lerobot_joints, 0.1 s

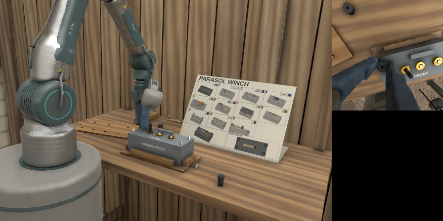R joints -5 15 131 -8 36 -151, 411 10 98, -2 -8 -100, -30 -95 9, 26. Torso joints 169. Base. Camera -322 -802 465, 70 66 -27, 70 -72 4
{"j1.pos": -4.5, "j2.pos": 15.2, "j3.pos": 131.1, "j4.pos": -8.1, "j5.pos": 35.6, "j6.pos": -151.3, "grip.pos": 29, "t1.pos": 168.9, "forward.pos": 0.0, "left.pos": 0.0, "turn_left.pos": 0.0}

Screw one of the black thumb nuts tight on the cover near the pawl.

{"j1.pos": -4.5, "j2.pos": 15.5, "j3.pos": 130.7, "j4.pos": -6.9, "j5.pos": 36.8, "j6.pos": -138.4, "grip.pos": 24, "t1.pos": 168.9, "forward.pos": 0.0, "left.pos": 0.0, "turn_left.pos": 0.0}
